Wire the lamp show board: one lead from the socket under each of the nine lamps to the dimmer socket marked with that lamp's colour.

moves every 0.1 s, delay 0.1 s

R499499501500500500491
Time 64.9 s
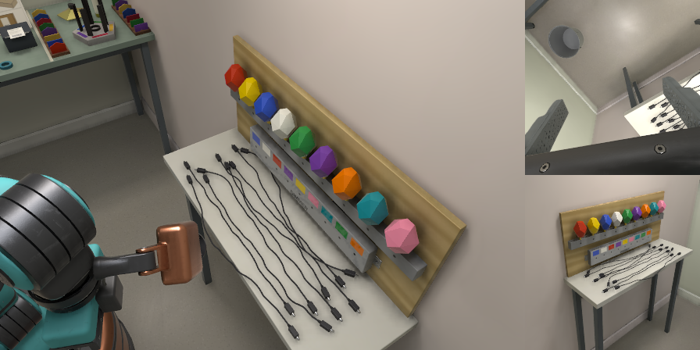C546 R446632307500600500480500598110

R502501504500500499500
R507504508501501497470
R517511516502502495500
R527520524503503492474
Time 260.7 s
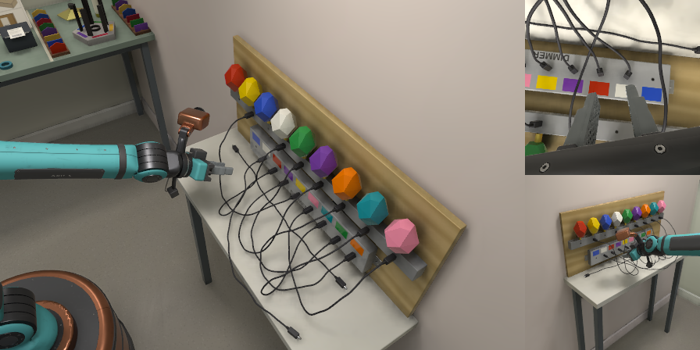C546 R469700452573552544436530571031

R436492500504485504500
R436496511504483505500
R439499522504482506500
R446503534503481506500
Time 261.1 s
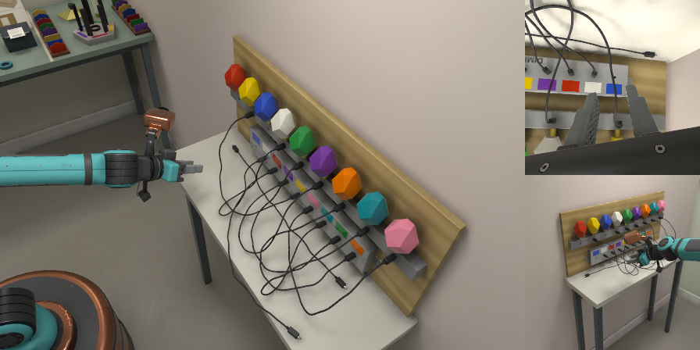C546 R450698452564552556425524562031

R455505545503480507500
R467508554503480507500
R480511560502480507500
R493513562502481507500
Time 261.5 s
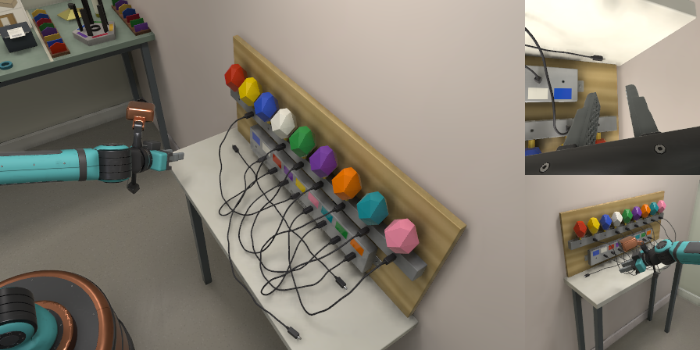C546 R433700468543554572410515542031

R506515561502482507500
R518517556502484506500
R529519551501485505500
R538520543501486505500
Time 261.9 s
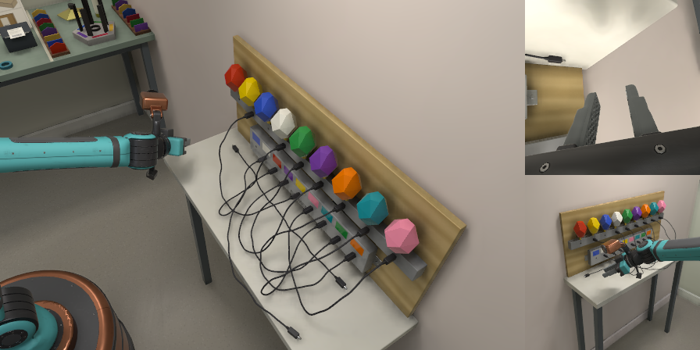C546 R434705486525555579403509525031

R545520536501488505500
R550520527501490504500
R554519520500492503500
R555518512500493502500
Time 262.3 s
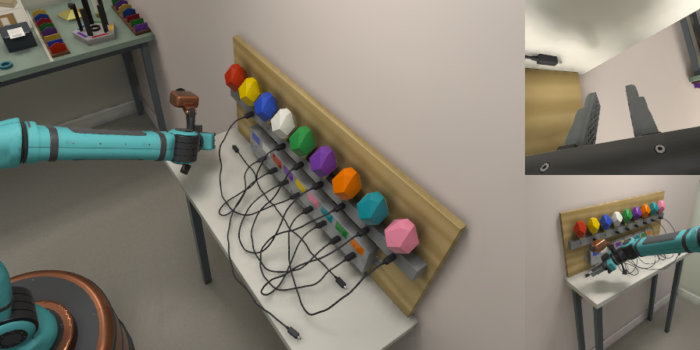C546 R451713501508556582400502509031

R554517507500494502500
R546514502501496501500
R534510500
R520505499500499500500
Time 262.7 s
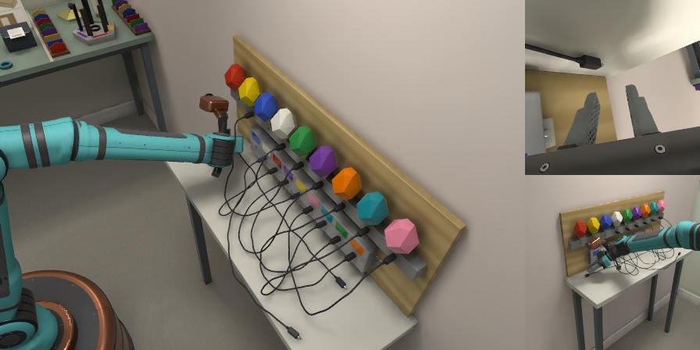C546 R469719504502556583400500502031

hold
hold
hold
R499499499
R499504501501499498500
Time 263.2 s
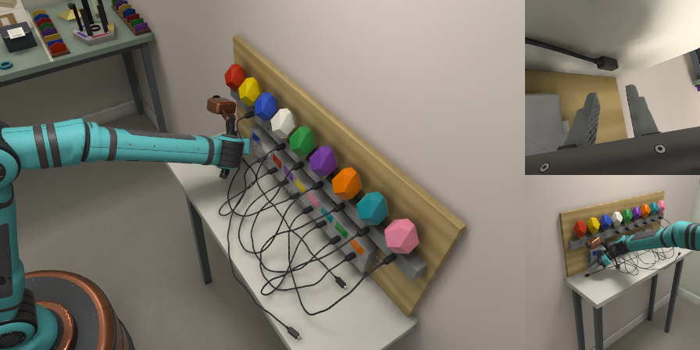C546 R472720504501556583400500501031

R499510503501497497500
R499518505500495495500
R499522505500495495500
R499519503500496496500
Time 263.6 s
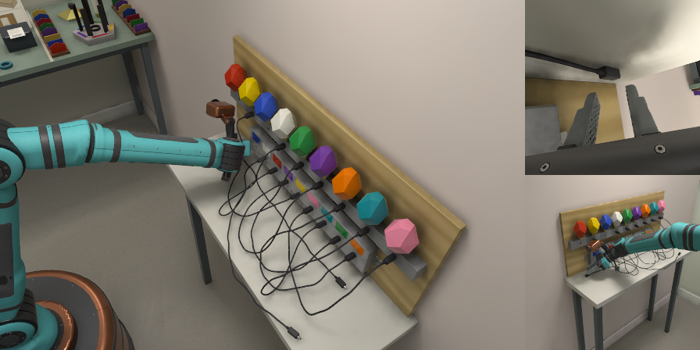C546 R472725506500556583400504497031

R499513501
R499506500
hold
hold
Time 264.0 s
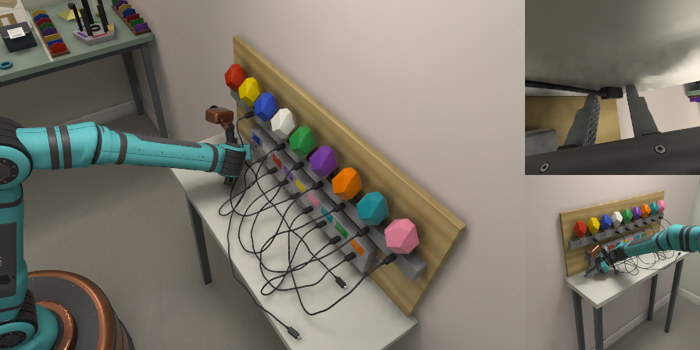C546 R472730507499556583400507495031

R499499499500500500469
hold
hold
hold
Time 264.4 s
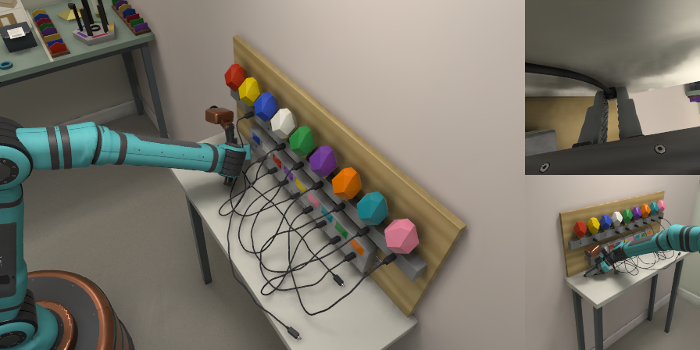C546 R472730507499556583400507495011

R499495499
R499490498
R496481498
R491471498
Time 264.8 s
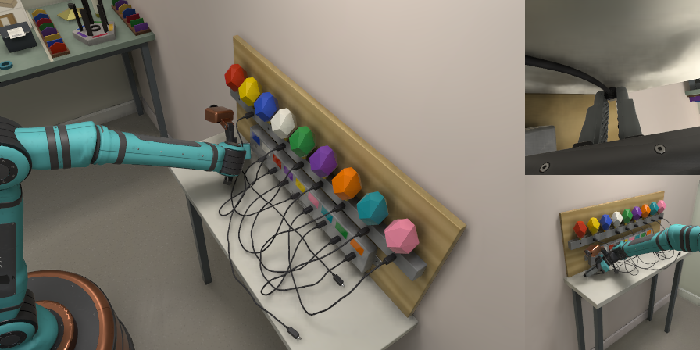C546 R472728506499556583400506495011

R482466505500501500500
R471466516500503500500
R461470528500504500500
R455474537500504500500
